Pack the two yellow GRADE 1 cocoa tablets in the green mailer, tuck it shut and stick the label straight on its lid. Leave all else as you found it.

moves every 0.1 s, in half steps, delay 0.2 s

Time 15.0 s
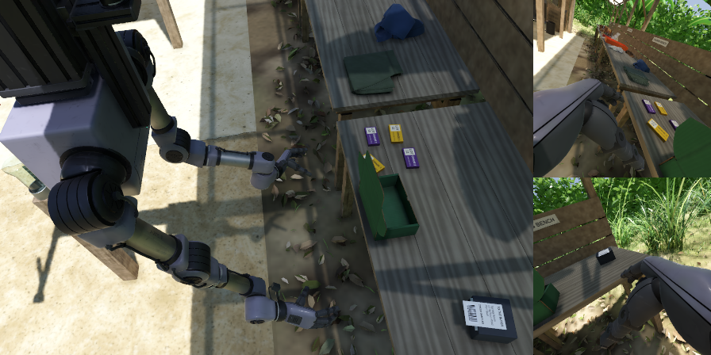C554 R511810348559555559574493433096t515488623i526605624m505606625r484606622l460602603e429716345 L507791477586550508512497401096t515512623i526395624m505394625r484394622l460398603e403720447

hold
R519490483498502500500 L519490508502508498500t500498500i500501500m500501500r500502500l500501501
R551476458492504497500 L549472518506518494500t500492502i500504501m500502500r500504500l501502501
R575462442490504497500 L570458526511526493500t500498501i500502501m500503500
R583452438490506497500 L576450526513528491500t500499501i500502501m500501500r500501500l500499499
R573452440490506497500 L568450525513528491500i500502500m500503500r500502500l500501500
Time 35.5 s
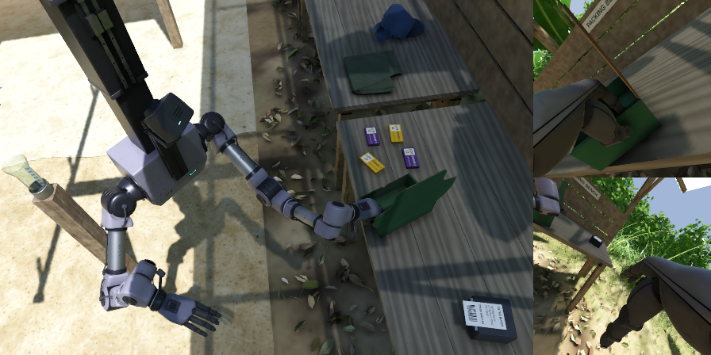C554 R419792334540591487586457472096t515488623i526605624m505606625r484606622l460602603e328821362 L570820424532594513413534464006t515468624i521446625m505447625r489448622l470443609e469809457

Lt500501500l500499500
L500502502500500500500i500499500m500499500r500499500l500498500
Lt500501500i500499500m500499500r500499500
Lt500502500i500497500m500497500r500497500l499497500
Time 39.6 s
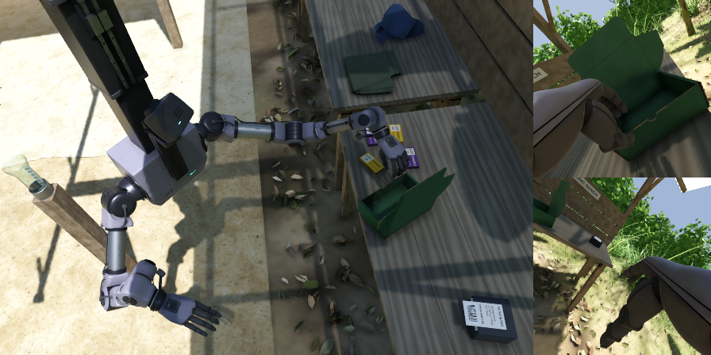C554 R419792334540591487586457472096t515488623i526605624m505606625r484606622l460602603e328821362 L589804471514594469459534585039t515480624i523426626m505426625r487426622l466425609e497792516

L498500500500500500500
hold
hold
L507530493
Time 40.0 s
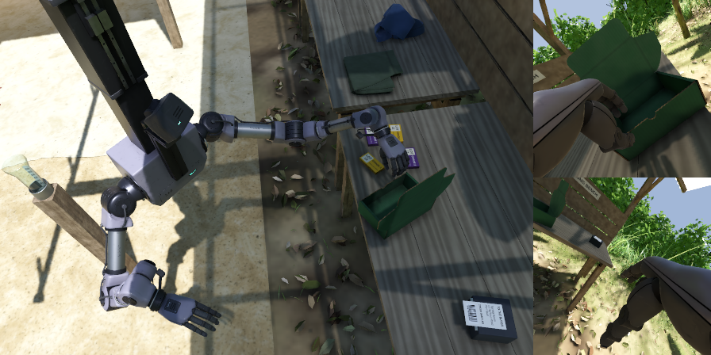C554 R419792334540591487586458472096t515488623i526605624m505606625r484606622l460602603e328821362 L589804471514594469460534585039t515480624i523426626m505426625r487426622l466425609e498790515

L511558483t500498500i500502500m500502500r500502500l500502500
L512564479t501496500m500501500l501503500
L510550481t501491498i500504499m500502499r500505500l501505500
L509542487t500497500i500503500m500503500r500502500l501503500
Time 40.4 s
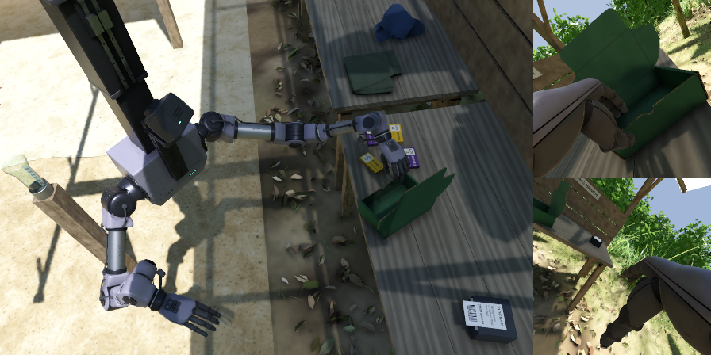C554 R419792334540591487586458472096t515488623i526605624m505606625r484606622l460602603e328821362 L591813468514594469460534585036t515479625i523428626m505427625r487427622l466427609e498791512

L507538489t500499500i500501500m500501500r500502500
L503524492t500496500i500503500m500501500r500501500
Lt500501500i500501500m500502500
Lt500497500i500502500
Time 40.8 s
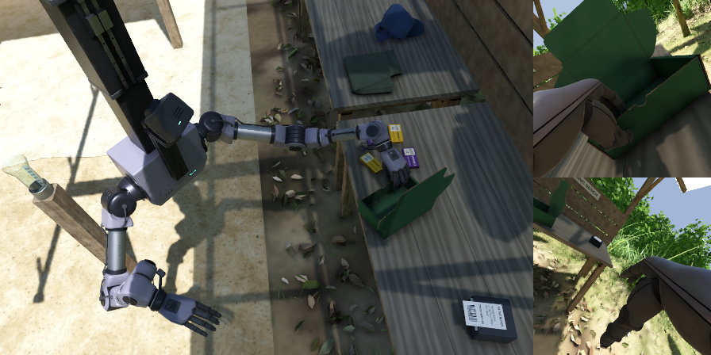C554 R419792334540591487586458472096t515488623i526605624m505606625r484606622l460602603e328821362 L592821466514594469460534585029t515474624i523430625m505429625r487430622l467430609e498791508

Lt500501500m500501500r500502500l500502500
L500500500t500497500i500504500m500504500r500505500l501505500
Lt500497500i500505500m500505500
Li500505500m500505500r500505500l501504500
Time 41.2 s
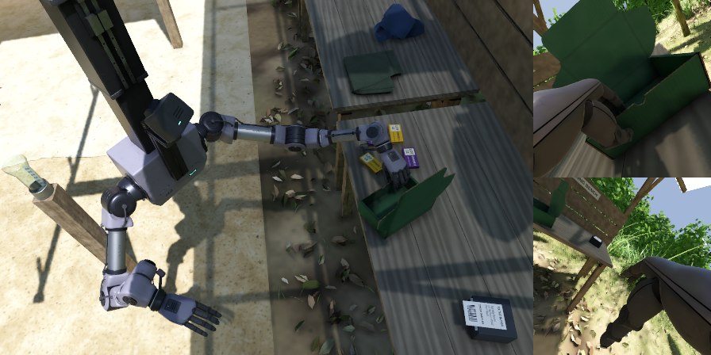C554 R419792334540591487586458472096t515488623i526605624m505606625r484606622l460602603e328821362 L592821466514594469460534585025t515472624i522433625m505432625r487433622l467432609e498791508

Lt500497500i500505500m500505500r500505500l501504500
Lt500497500i500505500m500505500r500505500l501504500
Li500505500m500505500r500505500l501504500
Lt500497500i500505500m500505500r500505500l501504500
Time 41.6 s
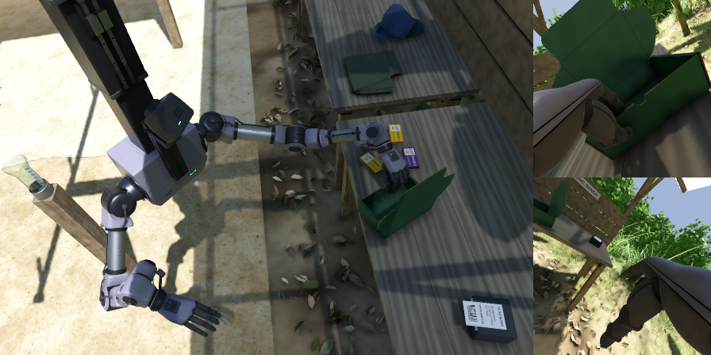C554 R419792334540591487586458472096t515488623i526605624m505606625r484606622l460602603e328821362 L592821466514594469460534585015t515469624i522439625m505438625r488439622l469437609e498791508

Lt500497500i500505500m500505500r500505500l501504500
Lt500496500i499505500m500505500r500505500l501504500
Lt500496500i499506500m500505500r500505500l501504500
Lt500496500m500505500l501505500
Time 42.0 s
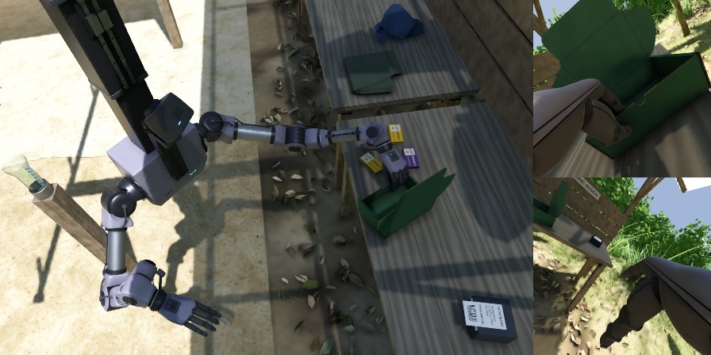C554 R419792334540591487586458472096t515488623i526605624m505606625r484606622l460602603e328821362 L592821466514594469460534585007t515466624i521445626m505444625r488445622l470442609e498791508

Lt500499500i500502499m500501500r500503500l501505500
Lt500494498i500505498m500500499r500505500l501506500
Lt501489496i499507497m500501498l501505500
Lt501487495r500503499l500501500
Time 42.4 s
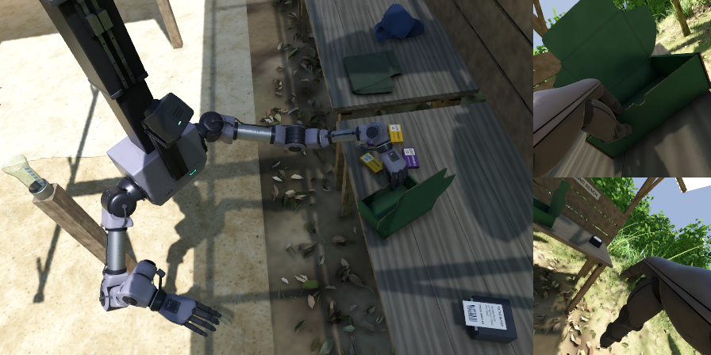C554 R419792334540591487586458472096t515488623i526605624m505606625r484606622l460602603e328821362 L592821466514594469460534585002t515465625i521448626m505448625r489449622l471447609e498791508

Lr500503498l500502499
L500500500500498500500t501487496i499508497m500502500
L490500501500486500500t501488496r500502499
L474498500500476500500l499500500
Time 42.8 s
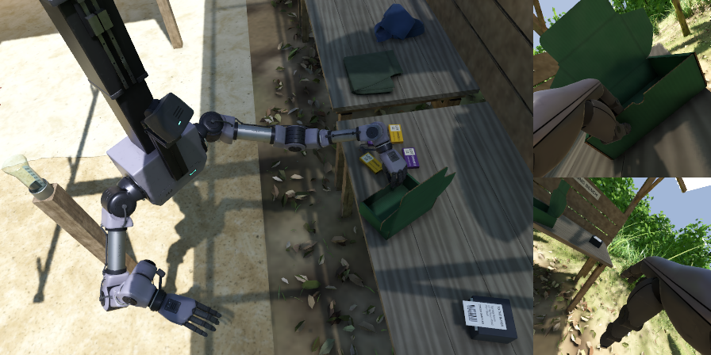C554 R419792334540591487586458472096t515488623i526605624m505606625r484606622l460602603e328821362 L592821466514594469460534585000t515463624i521448626m505449624r489451622l471450609e498791508

L458500497500470500500
L454500492498466500500
L455500490498462498500
L457498487498462500500
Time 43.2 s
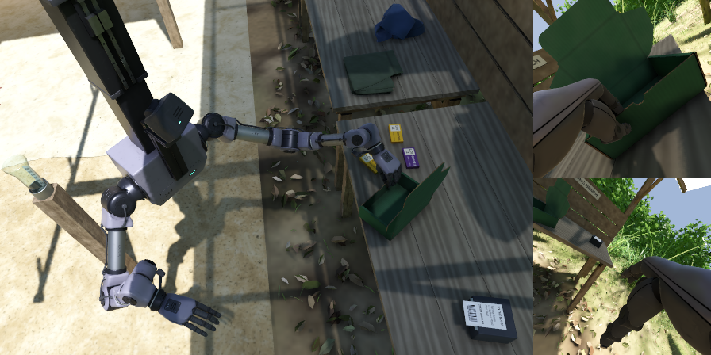C554 R419792334540591487586458472096t515488623i526605624m505606625r484606622l460602603e328821362 L586821466519594473446533577000t515463624i521448626m505449625r489451622l471449609e492804517

L457498485498464500500
L457498483500462500500
L459500483500462500500
L461500481498462500500
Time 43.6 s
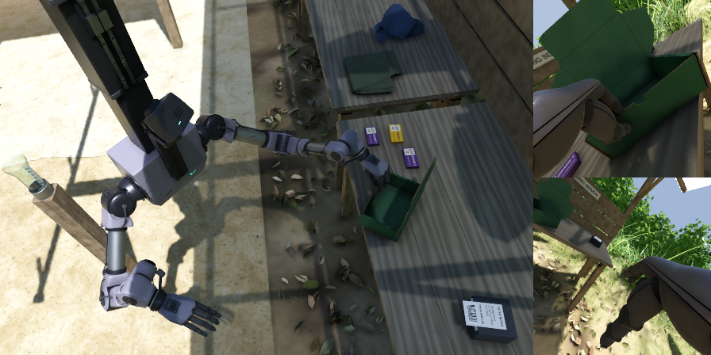C554 R419792334540591487586458472096t515488623i526605624m505606625r484606622l460602603e328821362 L576821463527594480425534557000t515463624i521448626m505449625r489451622l471449609e482819523

L463500481500462500500
L464500479500460500500
L466500475500460500500
L468500473500462500500
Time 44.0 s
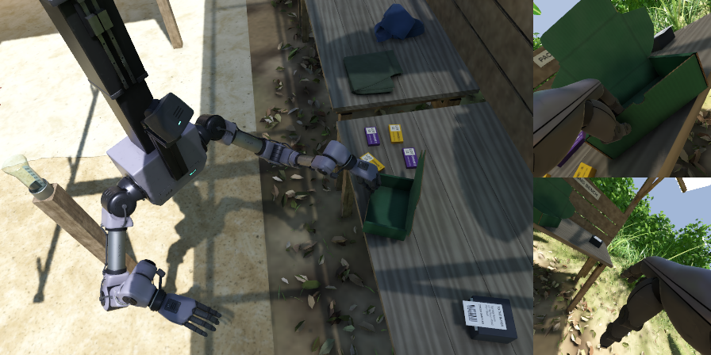C554 R419792334540591487586458472096t515488623i526605624m505606625r484606622l460602603e328821362 L569821460532594487412534534000t515463624i521448626m505449625r489451622l471449609e475827513

L470500474502462500500
L470500472502462500500
L478500476502470500500t501494498i500504498r500501500
L489500487t501500500i500501500m500501500r500501500
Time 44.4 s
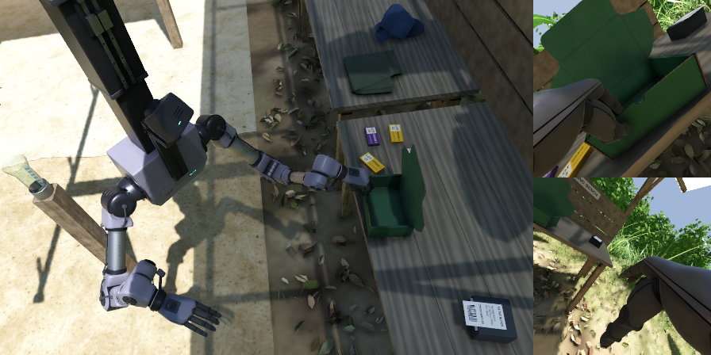C554 R419792334540591487586458472096t515488623i526605624m505606625r484606622l460602603e329821362 L562821455534594496406534509000t515463624i521448626m505449625r489451622l471449609e468832495

L498498498500496500500t500501500i500499500m500499500r500499500l500499500
hold
Lt499500500i500499500m500498500r500498500l500498500
Lt500501500i500498500m500498500r500498500l500498500
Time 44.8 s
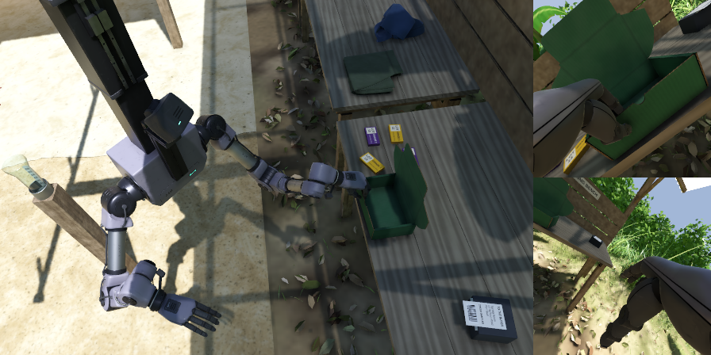C554 R419792334540591487586458472096t515488623i526605624m505606625r484606622l460602603e328821362 L561821454534594499406534502002t515465624i521447626m505449625r489450622l471448609e466832490

Lt500505500i500495500m500494500r500495500l499495500
Lt500509500i501489500m500489501r499493500l498492500
Lt500511500i501487500m500487501r498483501l498489500
Lt500507500m500490500r499487500
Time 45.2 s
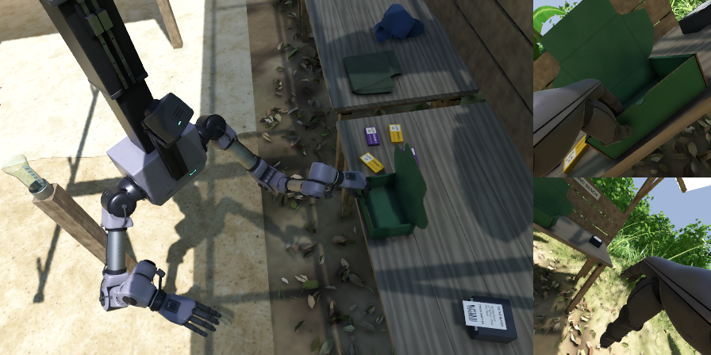C554 R419792334540591487586458472096t515488623i526605624m505606625r484606622l460602603e328821362 L560821453534594499406534502009t515468624i521444626m505444625r489447622l470445609e466832490

Lt500502500m500495500l498492500
Lt500499500
Lt500498500
hold
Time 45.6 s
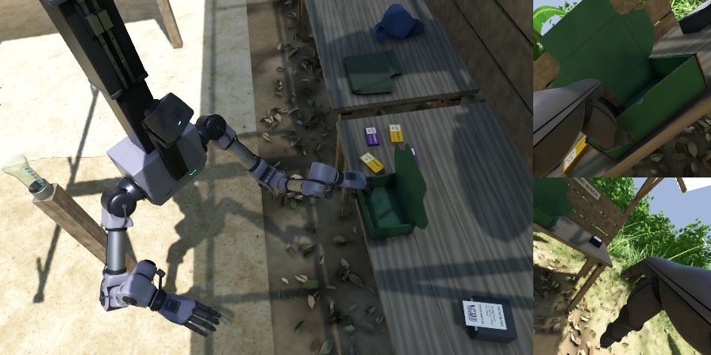C554 R419792334540591487586458472096t515488623i526605624m505606625r484606622l460602603e328821362 L560821453534594499406534502029t515476624i522432626m505433625r487433622l468433609e466832490

Ll500499500
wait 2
L492474499t500502500i500498500m500497500r500497500l499498500
L484448501m500498500r500498500
L484440501498498502500t500505500i500495500m500495500r500495500l499496500
L488448503494494506500t500501500i500499500m500499500r500499500l500499500
